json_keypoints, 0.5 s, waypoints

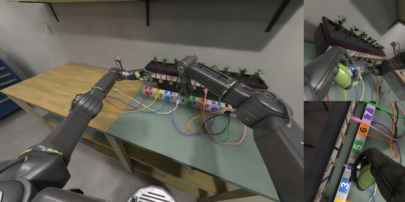R 652 -55 111, 47 42 -78, -19 -81 -55, 2, tips 17 35 106, 19 58 108, 7 45 63, -10 43 56, -22 41 51. L 656 139 176, -34 -92 -21, -94 35 -1, 9, tips 18 -30 106, 18 -64 108, 6 -43 74, -10 -40 66, -21 -39 59. Base. Camera 107 18 504, 72 14 -68, 20 -98 0
{"right": {"points": [595.3, -105.5, 203.6, 653.9, -46.3, 116.6, 649.8, -64.0, 104.5], "thumb": [17.5, 34.5, 106.2], "index": [18.5, 58.1, 107.8], "middle": [6.7, 44.6, 62.9], "ring": [-10.4, 42.7, 56.0], "little": [-21.6, 41.4, 51.3]}, "left": {"points": [697.1, 249.0, 201.6, 642.3, 144.3, 176.0, 669.5, 134.1, 176.4], "thumb": [18.0, -29.8, 105.9], "index": [17.5, -64.3, 107.9], "middle": [5.9, -43.5, 74.0], "ring": [-9.9, -39.9, 66.2], "little": [-21.3, -38.8, 59.3]}, "base": [0.0, 0.0, 0.000]}

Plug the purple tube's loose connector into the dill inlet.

{"right": {"points": [619.5, -107.7, 209.6, 673.6, -49.6, 119.0, 668.6, -65.5, 108.0], "thumb": [18.5, 38.5, 105.2], "index": [19.5, 52.1, 103.8], "middle": [6.7, 44.4, 63.0], "ring": [-10.7, 43.1, 55.7], "little": [-20.9, 40.4, 52.0]}, "left": {"points": [697.2, 248.9, 201.4, 642.2, 144.2, 175.8, 669.8, 133.8, 176.2], "index": [17.3, -64.1, 107.8], "middle": [5.8, -43.5, 74.0], "ring": [-9.9, -39.8, 66.2], "little": [-21.0, -38.8, 59.3]}, "base": [0.1, 0.1, 0.000]}
